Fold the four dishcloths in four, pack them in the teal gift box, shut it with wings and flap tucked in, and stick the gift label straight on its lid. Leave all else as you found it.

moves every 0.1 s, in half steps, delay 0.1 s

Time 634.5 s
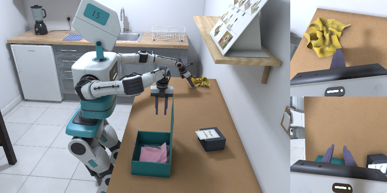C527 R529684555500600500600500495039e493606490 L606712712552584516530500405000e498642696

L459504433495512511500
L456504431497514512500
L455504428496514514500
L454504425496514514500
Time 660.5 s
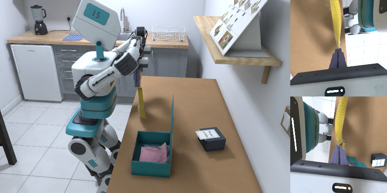C527 R492646572500600500600500493003e484584498 L496646634501600500400501507002e487606703

R484488492499502502500 L487490494499502502500
R490494496499502502500 L494494499
hold
L500500500
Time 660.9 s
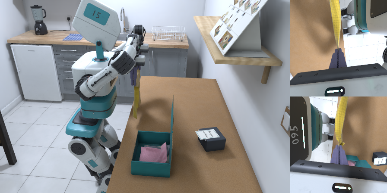C527 R488643571500600500600500491003e482582496 L493643632500600500400500509002e487605701

hold
hold
hold
hold
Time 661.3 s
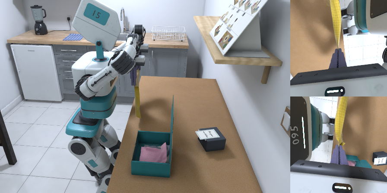C527 R488643571500600500600500491003e482582496 L493643632500600500400500509002e487605701

hold
hold
hold
hold
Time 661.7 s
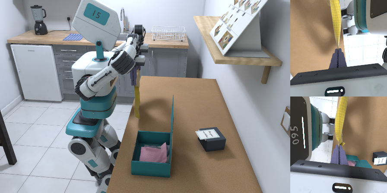C527 R488643571500600500600500491003e482582496 L493643632500600500400500509002e487605701

hold
hold
hold
hold
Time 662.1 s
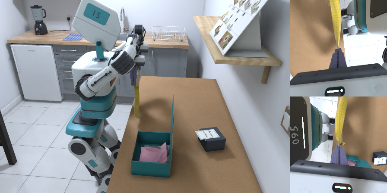C527 R488643571500600500600500491003e482582496 L493643632500600500400500509002e487605701

hold
hold
hold
hold
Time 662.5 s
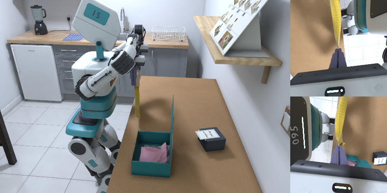C527 R488643571500600500600500491003e482582496 L493643632500600500400500509002e487605701

hold
hold
hold
hold
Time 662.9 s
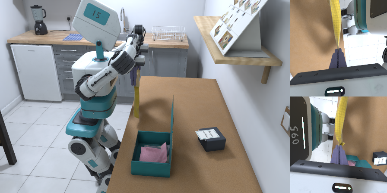C527 R488643571500600500600500491003e482582496 L493643632500600500400500509002e487605701

hold
hold
hold
hold
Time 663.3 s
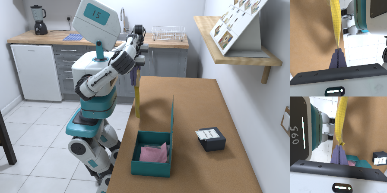C527 R488643571500600500600500491003e482582496 L493643632500600500400500509002e487605701

hold
hold
hold
hold
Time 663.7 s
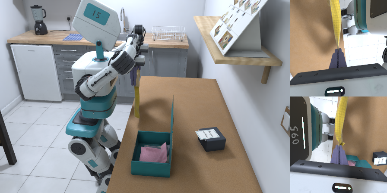C527 R488643571500600500600500491003e482582496 L493643632500600500400500509002e487605701

hold
R503508499 L502508501
R506516499 L504518500
R508526498 L509526501
R510530499 L512530500
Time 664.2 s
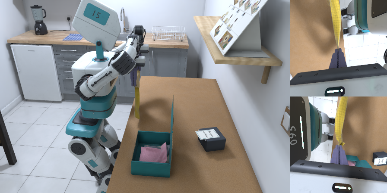C527 R489645570500600500600500491003e482583496 L494645632500600500400500509002e487605702

R513532498 L513532498
R515532498 L514532499
R521530496 L521530501
R525528497 L526528500
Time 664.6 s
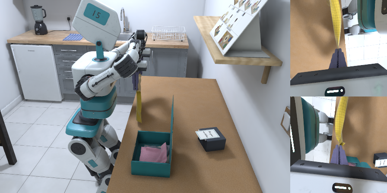C527 R491652570500600500600500491003e485586495 L496652632499600500400499509002e488609702

R533528497e508512498 L533528497
R538528495e508512498 L540528496
R543530496 L542530497
R544530497 L544530497
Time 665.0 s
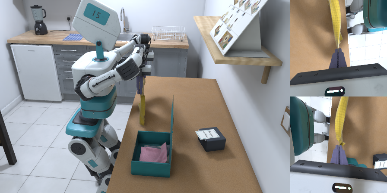C527 R498658570499600500600501491003e487590495 L503658631499600500400499509002e490613702

R545530495 L547530496501500498500e512510491
R548532494 L547532496e511510493
R550534495 L550534495e512512491
R553536495 L554536496e515512488
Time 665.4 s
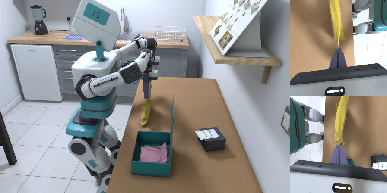C527 R508665569499600500600501491003e491595496 L513665630499600500400499509002e493616700

R554536496 L556534497
R554534496 L554534496
R553532495 L553534497
R553532495e513518510 L551532496
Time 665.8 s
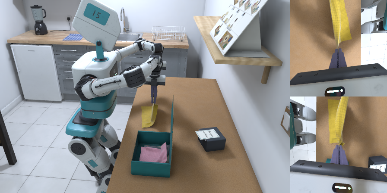C527 R519673568499600500600501491003e494600497 L525673629499600500400499509002e496619698

R553532495e512516512 L553532495
R553532495 L553532495
R553532495 L554532496
R554532496 L556532497
